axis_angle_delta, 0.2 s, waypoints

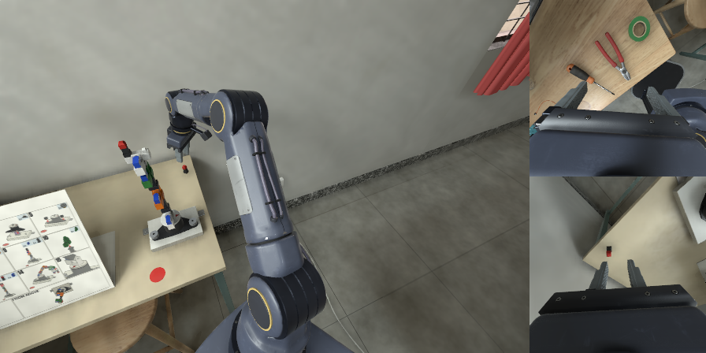R 613 -435 126, 23 8 -97, -30 95 1, 35. L 191 470 234, 0 0 -100, 17 -99 0, 110. Base. Camera 16 -66 714, 37 -56 -74, -83 -56 0

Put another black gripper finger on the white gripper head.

right position: 2.5 -1.4 -4.2; rotation: -0.20 0.34 -0.92 3.8
left position: 0.0 0.0 0.0
base: 0.0 0.0 0.0
